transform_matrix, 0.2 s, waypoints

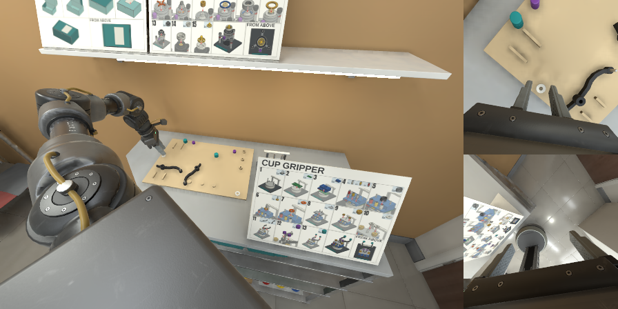R 528 -288 376, 0 0 -100, 0 -100 0, 110. L 334 756 45, 23 -12 -97, -47 -88 0, 34. Base. Head 44 44. Camera 110 57 637, 52 49 -70, 69 -73 0
right matrix: 1.000 -0.001 -0.001 0.528 -0.001 -1.000 0.000 -0.288 -0.001 0.000 -1.000 0.376; gripper: 0.110
left matrix: 0.851 -0.472 0.229 0.334 -0.457 -0.882 -0.118 0.756 0.257 -0.005 -0.966 0.045; gripper: 0.034
base: 0.000 0.000 0.000
head: 0.759 0.769

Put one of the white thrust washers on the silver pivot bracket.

left matrix: 0.857 -0.464 0.224 0.330 -0.448 -0.886 -0.122 0.754 0.255 0.004 -0.967 0.031
